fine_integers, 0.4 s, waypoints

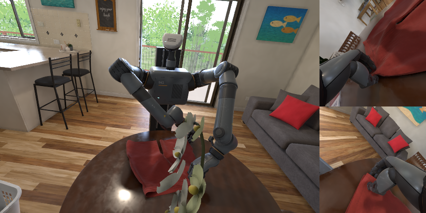R 362 77 760, 0 -1 -100, -13 99 -1, 19, tips 17 31 122, 25 65 124, 6 68 124, -14 66 121. L 639 56 758, 17 -1 -99, -21 98 -5, 20, tips 17 -31 122, 25 -67 124, 6 -68 124, -14 -66 121. Camera 1040 -213 1327, -88 15 -45, 12 99 9
36188,7732,76033,2048,-31314,145,1886,1741,3107,12210,2518,6524,12412,560,6762,12429,-1428,6607,12134,63852,5625,75831,-3157,29547,-478,1964,1730,-3096,12249,2533,-6664,12383,560,-6758,12400,-1431,-6635,12114

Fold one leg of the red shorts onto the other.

36243,7329,76020,2047,-31313,146,0,2041,5807,11109,2367,4729,11840,560,5635,12123,-1403,5930,12132,63912,5238,75828,-3159,29543,-472,0,2019,-5978,11090,2424,-4975,11884,560,-5871,12101,-1412,-6225,12115
